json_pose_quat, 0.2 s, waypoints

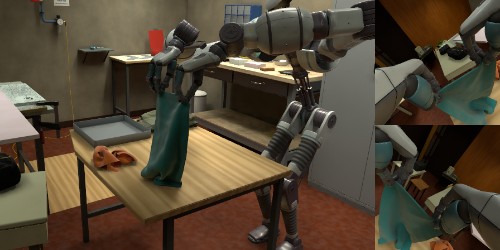R 864 83 1079, 17 3 -98, 96 20 18, 0, tips 23 51 152, 30 70 154, 6 66 153. L 863 256 1083, 18 -4 -98, -97 17 -19, 0, tips 23 -52 151, 28 -73 155, 6 -65 152. Base. Camera 1522 1250 1372, -53 -79 -31, -83 55 3
{"right": {"position": [0.864, 0.083, 1.079], "rotation": [0.057, 0.627, 0.774, 0.067], "gripper": 0.000, "thumb": [0.023, 0.051, 0.152], "index": [0.030, 0.070, 0.154], "middle": [0.006, 0.066, 0.153]}, "left": {"position": [0.863, 0.256, 1.083], "rotation": [0.058, -0.640, 0.763, -0.073], "gripper": 0.000, "thumb": [0.023, -0.052, 0.151], "index": [0.028, -0.073, 0.155], "middle": [0.006, -0.065, 0.152]}, "base": [0.000, 0.000, 0.000]}

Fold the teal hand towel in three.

{"right": {"position": [0.857, 0.082, 1.096], "rotation": [0.057, 0.627, 0.774, 0.066], "thumb": [0.025, 0.077, 0.140], "index": [0.029, 0.052, 0.146], "middle": [0.007, 0.059, 0.150]}, "left": {"position": [0.855, 0.255, 1.099], "rotation": [0.057, -0.639, 0.763, -0.073], "thumb": [0.025, -0.077, 0.140], "index": [0.029, -0.051, 0.146], "middle": [0.006, -0.060, 0.149]}}
